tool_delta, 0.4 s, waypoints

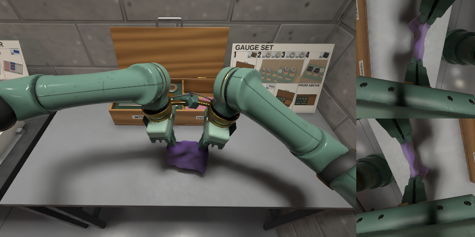R 71 416 256, -20 98 2, 14 1 99, 3. L -19 419 269, 20 98 -2, -13 0 -99, 3. Base. Head 0 50. Camera 602, 0 77 64, 100 0 0

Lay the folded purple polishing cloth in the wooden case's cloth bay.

R498505499503500487503 L501506499503500486497 B500500500
